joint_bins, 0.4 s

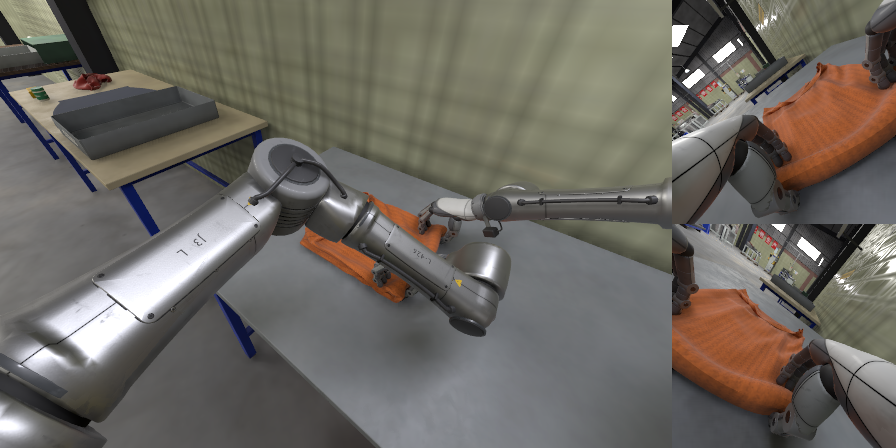R joints 77 69 -99 100 107 -13 -19, 690 -272 822, 12 15 -98, 63 75 19, 38, tips 14 20 134, 25 75 136, 7 75 135, -12 75 131. L joints 96 -3 -101 91 75 -107 164, 524 -142 822, 12 14 -98, -63 -76 -18, 40, tips 13 -18 134, 25 -74 136, 7 -75 136, -11 -75 131. Torso joints 657. Base. Head 0 42. Camera 138 -3 1362, 74 0 -67, 0 -100 0

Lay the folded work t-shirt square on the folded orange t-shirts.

126 127 130 127 127 132 127 61 129 131 128 128 123 128 128 124 128 128 124 128 128 128 126 127 127 127 127 62 129 124 129 128 134 128 128 133 128 128 133 128 128 128 128 128 128 128
